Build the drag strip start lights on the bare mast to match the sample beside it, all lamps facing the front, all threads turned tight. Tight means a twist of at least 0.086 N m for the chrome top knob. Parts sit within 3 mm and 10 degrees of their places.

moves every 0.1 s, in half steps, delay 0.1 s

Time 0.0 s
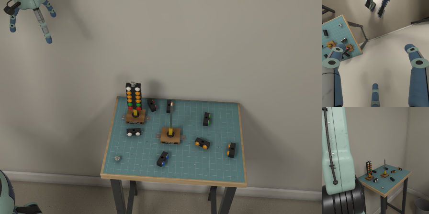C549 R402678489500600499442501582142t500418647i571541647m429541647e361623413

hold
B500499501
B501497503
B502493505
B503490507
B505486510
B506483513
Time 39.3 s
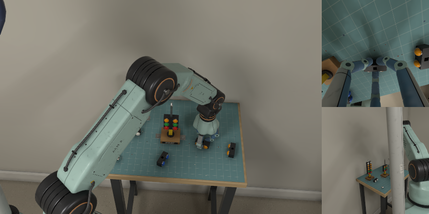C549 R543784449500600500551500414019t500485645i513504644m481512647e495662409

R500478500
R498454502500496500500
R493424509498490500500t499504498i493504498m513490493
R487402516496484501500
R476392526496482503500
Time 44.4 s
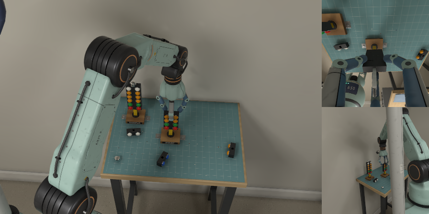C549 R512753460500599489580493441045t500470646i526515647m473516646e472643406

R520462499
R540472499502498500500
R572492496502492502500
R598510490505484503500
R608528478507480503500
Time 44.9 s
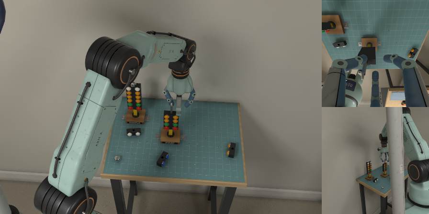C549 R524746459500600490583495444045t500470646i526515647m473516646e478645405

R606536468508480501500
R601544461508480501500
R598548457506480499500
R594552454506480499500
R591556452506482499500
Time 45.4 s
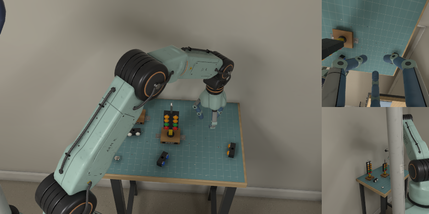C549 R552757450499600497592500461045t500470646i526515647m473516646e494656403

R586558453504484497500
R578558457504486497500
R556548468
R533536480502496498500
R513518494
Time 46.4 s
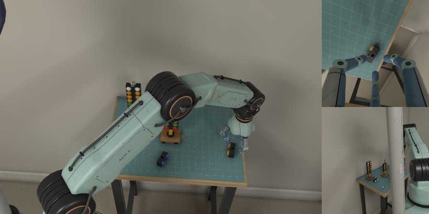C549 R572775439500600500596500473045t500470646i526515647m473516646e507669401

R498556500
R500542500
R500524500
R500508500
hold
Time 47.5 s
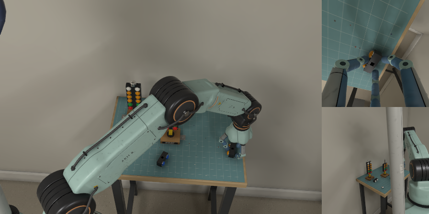C549 R572784439500600500597500474033t500475646i520512647m478513646e509674402

Rt500504500i495497500m504497500
Rt500499500i498498500m504497500
Ri500500499m504497500
Rm505497500
Rm505497500
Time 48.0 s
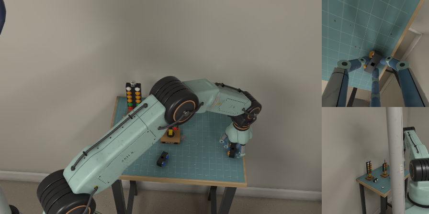C549 R572784439500600500597500474027t500475647i517510647m483510647e509674402

Rm505497500
Rt500502499i497498499m503498498
Rt500506498i493496497m505496496
Rt500510497i490494495m509494494
Rm508494495
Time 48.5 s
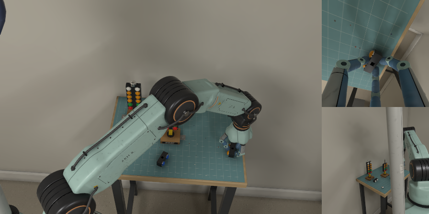C549 R572784439500600500597500474021t500476646i514509645m488508646e509674402

Ri494495497m508493495
Ri497495499m505493497
Ri496495498m505494497
hold
hold
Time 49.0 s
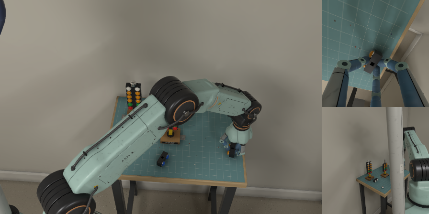C549 R572784439500600500597500474016t500477647i510508644m492508644e509674402

R496480501500492500500
R487456504498482500500
R463436512498458500500
R443428522496434501500
R430422528496424501500
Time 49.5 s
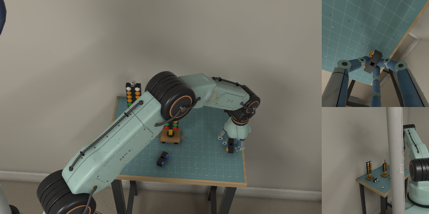C549 R566774440500600499600500497016t500477647i510508644m492508644e502663402

R426418529494424503500
R426416531494428503500
R426412531496428503500
R428414530497432505500
R430416530495434505500
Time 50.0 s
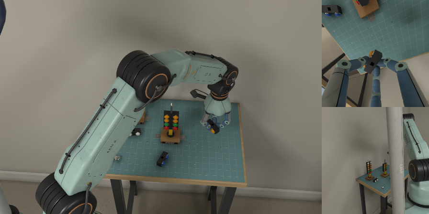C549 R547751448501600496578502562016t500476647i510508644m492508644e486647401

R428416530495434505500
R424418529497434505500
R421428527497436507500
R423442525495440507500
R442466518497454505500
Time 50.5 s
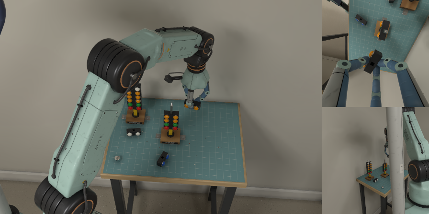C549 R526730456500600493528507596016t500476647i510508644m492508644e472637398

R461488511499472504500
R481498505498488502500
hold
hold
R500500500500500502500m504493497
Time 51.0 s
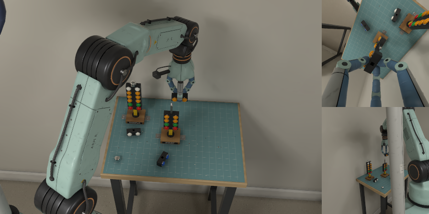C549 R519727458500600491509509599016t500476647i510508644m492508644e469636398

hold
hold
R487510504
R473518509498502502500
R469522509496502503500
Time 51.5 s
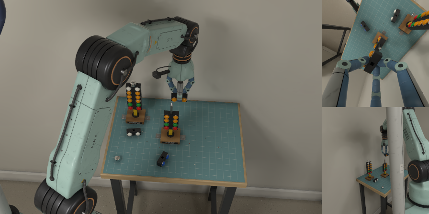C549 R517728459499600491509509599016t500476647i510508644m492508644e469636398

R473524509
R485524507
R496524501
R500522500
R500524500
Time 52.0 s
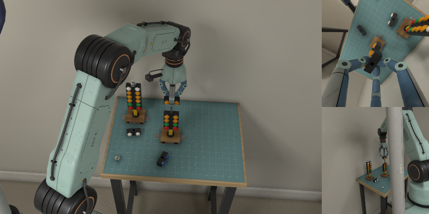C549 R512734460498599490510510599016t500476647i510508644m492508644e469638401

R500530500
R500534500
R500540500
R500542500
R500534500
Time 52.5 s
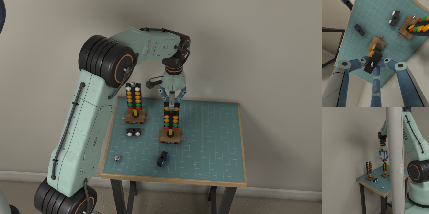C549 R512744460498599490510510599016t500476647i510508644m492508644e471640404

R500522500
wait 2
Rt500506498i497496498m502495498
Rt500502499i499499499m501498499
Rt500499500i501501500m499501500
Rt500497500i503502500m497502500
Rt500495500i505502500m495502500
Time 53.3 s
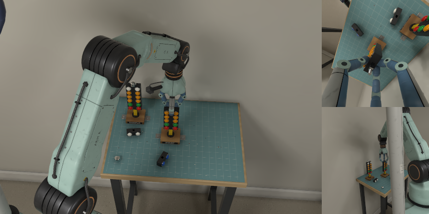C549 R512747460498599490510510599018t500475647i510509644m491509644e471641404

Rt500490500i514506502m483507502
Rt500494500i513506503m485506502
R500500500t500499500
Rt500503500i505502502
hold
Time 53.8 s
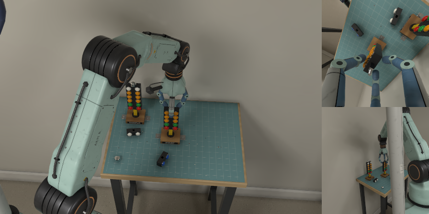C549 R512748460498599490510510599044t500468647i524515646m475515646e471641404

Ri502500500m499500500
hold
hold
R500480500
R498462500
R487460506500498500500
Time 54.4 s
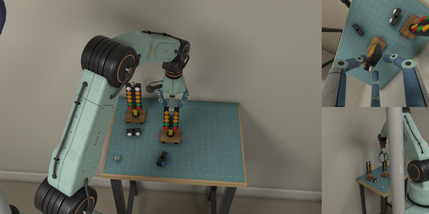C549 R512744460498599490510510599045t500470647i526515646m474515646e470640403

R472474513502496500500
R444494515506494499500
R419516511508492499500
R404536506508490499500
R403552500506490499500
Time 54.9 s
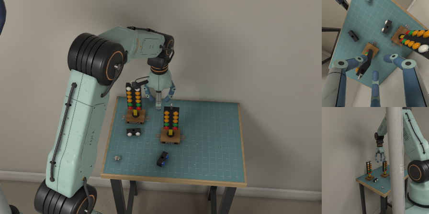C549 R495744463500600495503505600045t500470647i526515646m474515646e462636401

R410568497504490499500
R420580497504490501500
R442588504505492503500
R461590507504492501500
R479574508504494501500
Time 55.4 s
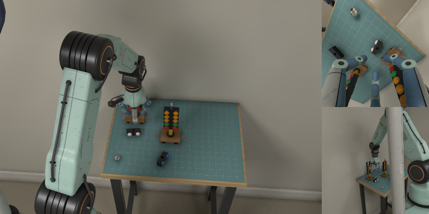C549 R477766464500600498495502600045t500470647i526515646m474515646e459640408

R491552506504496501500
R498524502
R500508500
hold
hold
R498524500
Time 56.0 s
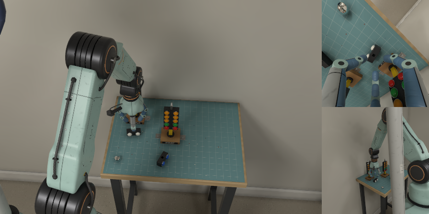C549 R475773464500600500493500600045t500470647i526515646m474515646e459643412

R496548501500498500500
R498552500
R500542500
R500524500
hold
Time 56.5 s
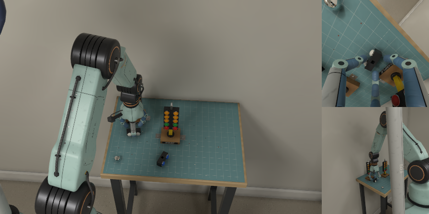C549 R475784464500600500492500600045t500470647i526515646m474515646e461649418

hold
Rt500506500i496498500m503498500
hold
Rt500506500i496498500m503498500
Rt500506500i496497500m503498500
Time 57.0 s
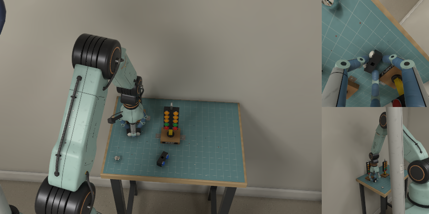C549 R475784465500600500492500600036t500475647i523513646m477514646e461649418

Rt500506500i496497500m503498500
Rt500506500i496497500m503498500
Rt500500499i500500499m504498500
Rm504497500
Ri501500500m504497500
Rm504497500
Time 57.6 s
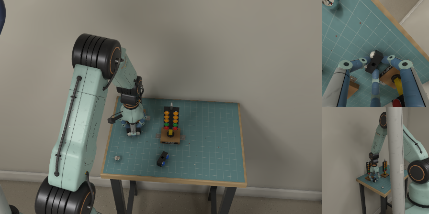C549 R475784465500600500492500600030t500478647i521512646m481512647e461649418

Rt500503499i498499499m502498498
Rt500506498i494496497m506496497
Rt500510496i490494495m509494495
hold
Rt500510496i495495498m507493496
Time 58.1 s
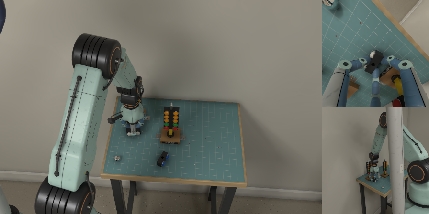C549 R475784465500600500492500600023t500479646i516511644m485511645e461649418

Ri499495499m504493497
Rm501493498
Ri500494499
Rm500492499
R500496498
